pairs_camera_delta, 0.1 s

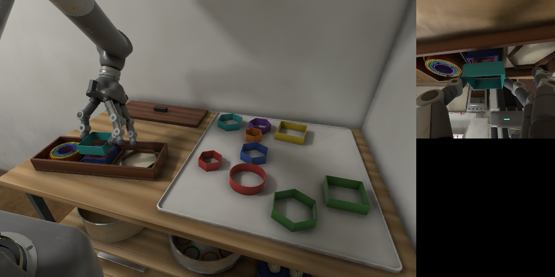R -330 -9 705, -16 99 -5, 94 14 -30, 78, tips 0 -52 176, 30 104 172, 0 49 178, -30 103 173. Base. Camera 458, -2 -85 -53

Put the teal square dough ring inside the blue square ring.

position x=-2 y=+4 z=+2 rotation rx=+0.3 ry=+0.1 rz=+0.6 grip=-14 thumb thumb_x=+0 thumb_y=+4 thumb_z=-1 index index_x=+0 index_y=+0 index_z=+0 middle middle_x=+0 middle_y=-7 middle_z=-1 ring ring_x=+0 ring_y=+0 ring_z=+0 | base forward=+0 left=+0 turn_left=+0.0
